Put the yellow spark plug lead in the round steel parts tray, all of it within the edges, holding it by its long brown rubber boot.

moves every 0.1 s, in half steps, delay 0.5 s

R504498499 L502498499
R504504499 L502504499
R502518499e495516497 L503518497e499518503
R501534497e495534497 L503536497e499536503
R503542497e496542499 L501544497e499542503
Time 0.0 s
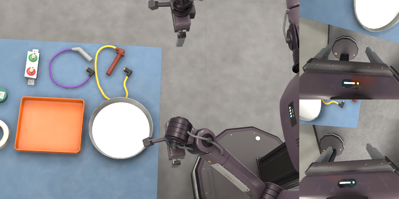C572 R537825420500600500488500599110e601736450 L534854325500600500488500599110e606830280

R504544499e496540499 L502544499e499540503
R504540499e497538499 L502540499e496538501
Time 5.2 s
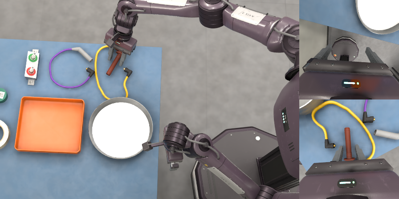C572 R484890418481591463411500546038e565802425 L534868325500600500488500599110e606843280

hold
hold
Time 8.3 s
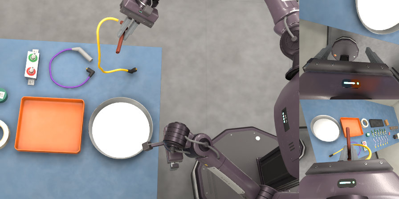C572 R491808404447570452416451521010e598780454 L534868325500600500488500599110e606843280

R510494426498482501500e463504482
R513500429498482501500e475498487
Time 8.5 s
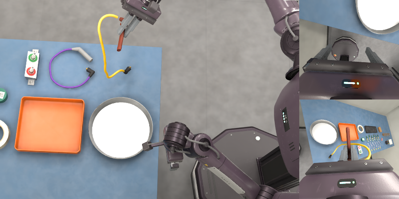C572 R491800401445566449418446518010e597780453 L534868325500600500488500599110e606843280

R521502433496482499500
R525502440496482499500
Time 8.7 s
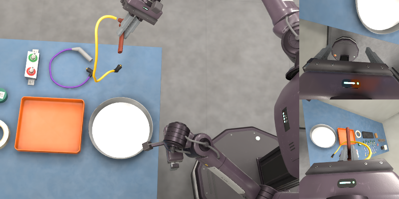C572 R491792395445564446420442513010e593781452 L534868325500600500488500599110e606843280

R527502445498484501500
R526502454498486501500
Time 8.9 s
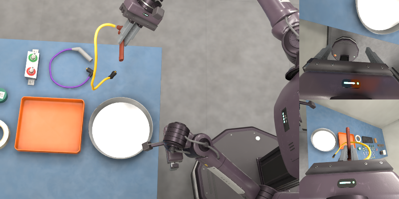C572 R492790387448563442420441508010e588782450 L534868325500600500488500599110e606843280

R522502464498488501500
R516502476498492501500
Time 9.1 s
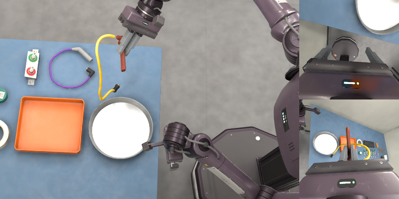C572 R493791379452563438419441502010e586781448 L534868325500600500488500599110e606843280

R510500486498494501500
R506500492
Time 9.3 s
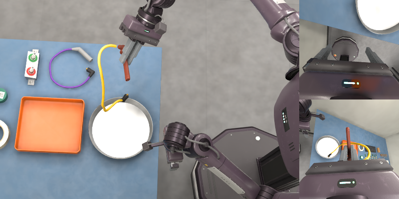C572 R496791371458562434419441497010e583783447 L534868325500600500488500599110e606843280

hold
hold
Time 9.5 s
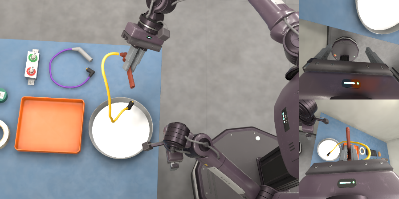C572 R498792367460561432419441494010e582783446 L534868325500600500488500599110e606843280

hold
R504496499
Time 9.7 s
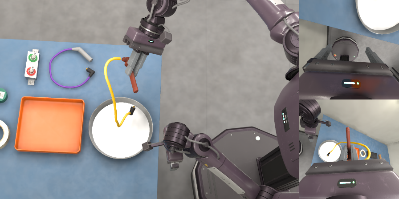C572 R499792364463561430420441491010e582784446 L534868325500600500488500599110e606843280

hold
R502498499
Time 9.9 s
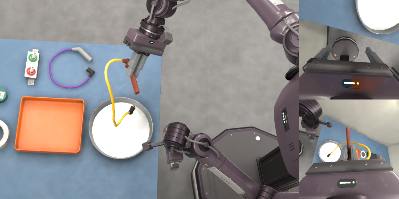C572 R499792364464560429420441491010e582784446 L534868325500600500488500599110e606843280

R502498499
R502498499
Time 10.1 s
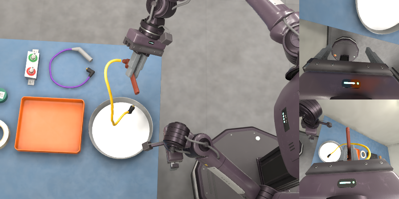C572 R499792364464560429420441491010e582784446 L534868325500600500488500599110e606843280

hold
hold
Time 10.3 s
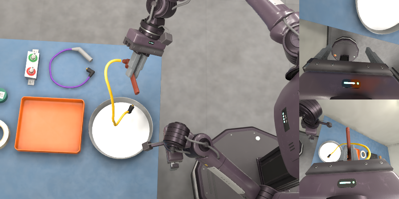C572 R499792364464560429420441491010e582784446 L534868325500600500488500599110e606843280

hold
hold
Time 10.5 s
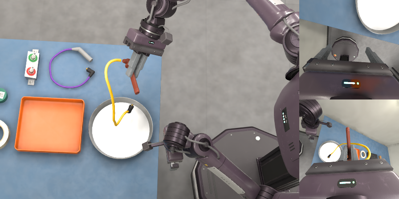C572 R499792364464560429420441491010e582784446 L534868325500600500488500599110e606843280

hold
hold
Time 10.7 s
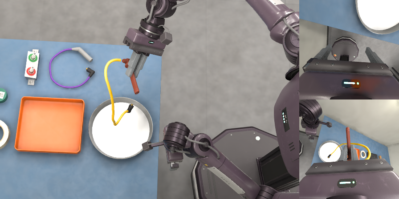C572 R499792364464560429420441491010e582784446 L534868325500600500488500599110e606843280

hold
hold
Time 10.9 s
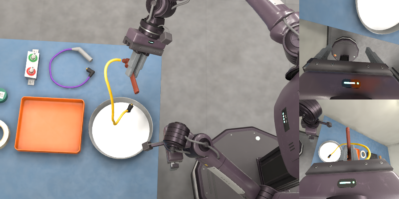C572 R499792364464560429420441491010e582784446 L534868325500600500488500599110e606843280

hold
hold
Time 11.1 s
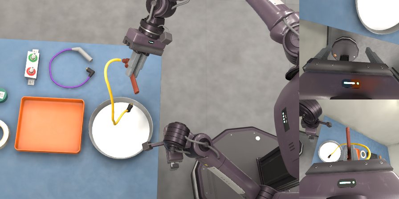C572 R499792364464560429420441491010e582784446 L534868325500600500488500599110e606843280

R502518499
R502542499
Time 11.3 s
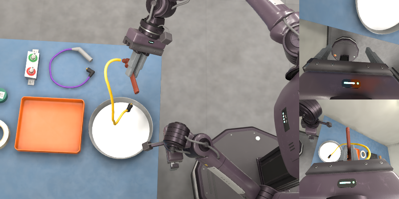C572 R499792364464560429420441491010e582784446 L534868325500600500488500599110e606843280

R502564499501500497500
R504578501503500497500
R509588501503502495500
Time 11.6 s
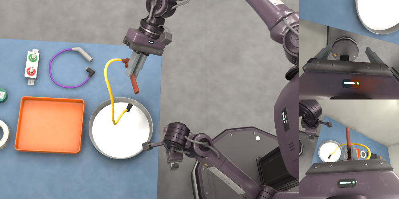C572 R499792364464560429420441491010e582784446 L534868325500600500488500599110e606843280

R515590502504502492500
R524590503507502489500
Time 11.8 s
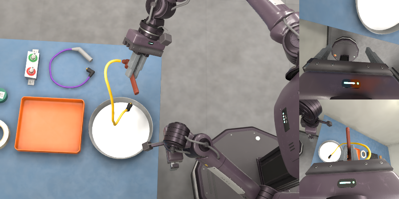C572 R499795364464561429420441490010e582784446 L534868325500600500488500599110e606843280

R532588503508502487500
R535588504508504485500
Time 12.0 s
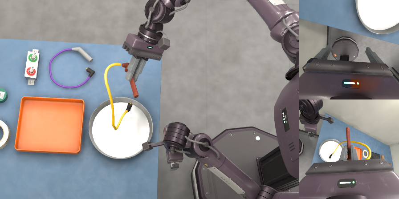C572 R499803364465561430419442490010e584786447 L534868325500600500488500599110e606843280

R536590508509504481500
R531588511511504480500
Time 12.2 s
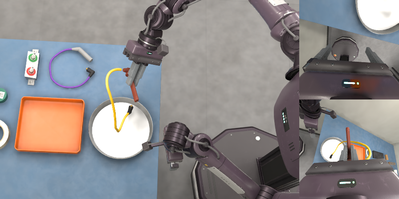C572 R500816365466564431417445490010e587789448 L534868325500600500488500599110e606843280

R526590511512504479500
R521590508514504479500
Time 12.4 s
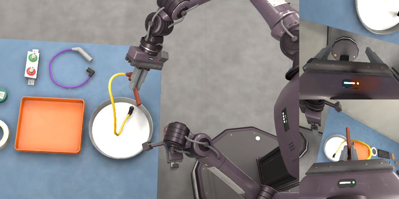C572 R503826365469568433414449489010e589790449 L534868325500600500488500599110e606843280

R517590501514504479500
R510586486514504479500
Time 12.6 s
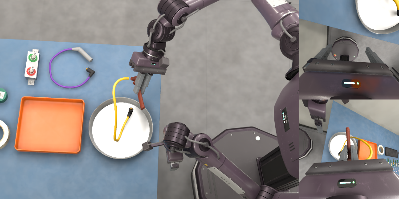C572 R507836366473572436411456489010e590791449 L534868325500600500488500599110e606843280

R502578472514504479500
R495566464512504479500
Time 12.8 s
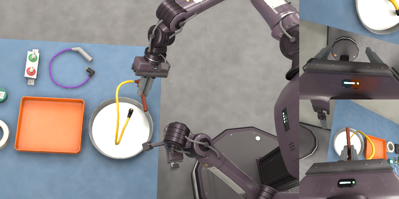C572 R509844367476575438408462489010e590792448 L534868325500600500488500599110e606843280

R489558459513504481500
R487552460512504486500
